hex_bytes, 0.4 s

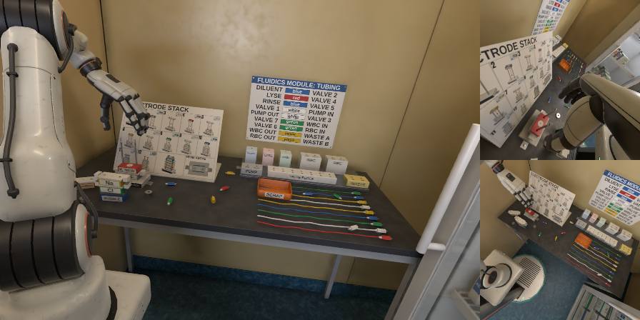R -383 284 879, 0 100 1, 100 0 -3, 103, tips 22 5 177, 30 130 178, 5 128 178, -18 135 173, -39 138 151. Base. Camera 500, 3 39 92, 100 -9 0

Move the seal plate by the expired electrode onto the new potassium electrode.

7C67837DB80B81222840F8008008008027F08008008008008007C17FF7FC7CC811800800800
